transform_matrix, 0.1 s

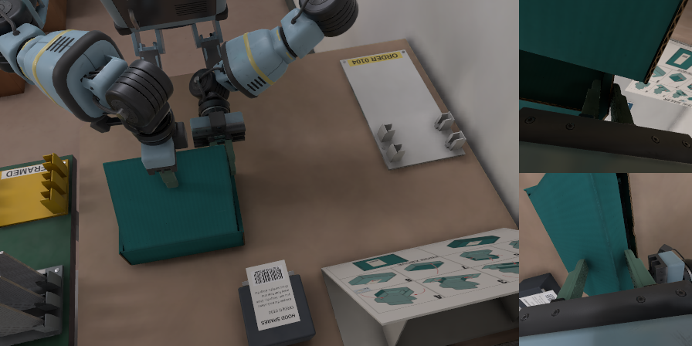R 619 -44 180, -2 0 -100, -100 6 2, 56. L 614 58 123, 100 -1 -8, 1 100 -6, 16. Base. Camera 1015 36 799, -48 11 -87, 23 97 0
right matrix: -0.060 -0.998 -0.019 0.619 -0.998 0.060 0.004 -0.044 -0.003 0.020 -1.000 0.180; gripper: 0.056
left matrix: -0.076 0.007 0.997 0.614 -0.055 0.998 -0.012 0.058 -0.996 -0.056 -0.075 0.123; gripper: 0.016
base: 0.000 0.000 0.000

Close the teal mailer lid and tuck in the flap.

right matrix: -0.063 -0.998 -0.026 0.620 -0.998 0.063 0.006 -0.045 -0.004 0.026 -1.000 0.177
left matrix: -0.077 0.006 0.997 0.587 -0.055 0.998 -0.010 0.059 -0.995 -0.056 -0.077 0.124
